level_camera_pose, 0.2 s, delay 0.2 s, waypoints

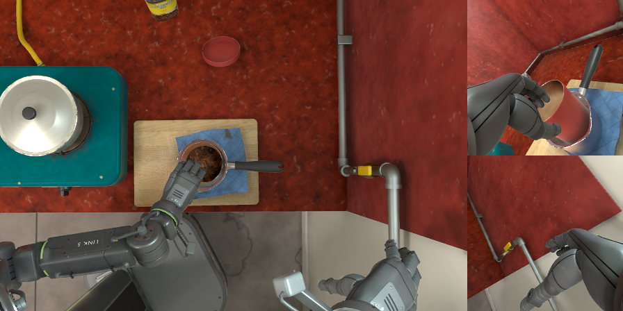R 165 503 -119, 0 100 0, 88 0 47, 81, tips 13 -10 103, 18 89 104, 3 90 105, -11 90 102, -24 88 86. L -76 908 -21, 11 97 21, -46 24 -85, 36, tips 13 -14 105, 18 -64 105, 4 -63 105, -10 -64 102, -24 -66 92. Camera 1700, 1 100 4, 100 -1 0
R541626220500600500588500547081t500500500i500500500m500500500r500500500l500500500 L481727245511597521454524415036t500500500i500500500m500500500r500500500l500500500

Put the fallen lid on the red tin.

L482720265511597522454524415037m500499500r500499500l500499500
